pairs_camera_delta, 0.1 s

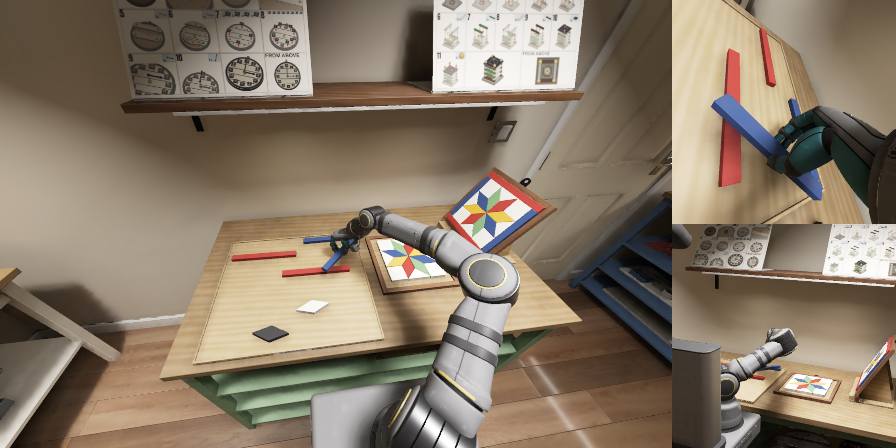R 15 96 799, 2 77 64, -81 -36 46, 18, tips 12 24 104, 20 54 105, 6 54 105. Base. Camera 645, 0 -77 -64

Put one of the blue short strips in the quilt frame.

position x=+79 y=+2 z=-2 rotation rx=+0.0 ry=-20.0 rz=-15.4 grip=-15 thumb thumb_x=+1 thumb_y=+8 thumb_z=-2 index index_x=-1 index_y=-4 index_z=-1 middle middle_x=-1 middle_y=-3 middle_z=-2 | base forward=+0 left=+0 turn_left=+0.0
